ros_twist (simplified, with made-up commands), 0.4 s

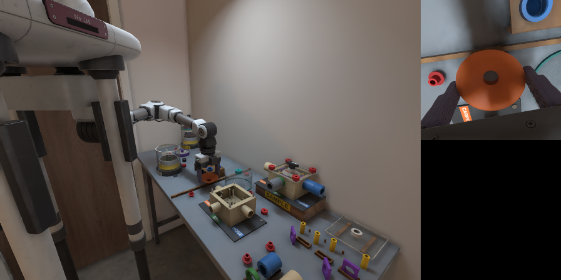R 410 -366 62, 0 0 -100, 71 -70 1, 87. Base. Camera -359 -486 491, 94 13 -31, 13 -99 -2

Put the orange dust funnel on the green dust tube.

twist: {linear: {x: 0.088, y: 0.129, z: 0.156}, angular: {x: -0.01, y: 0.00, z: -0.06}}
gripper: {position: 0.083}
cmd_vel: {linear: {x: 0.000, y: 0.000}, angular: {z: 0.000}}
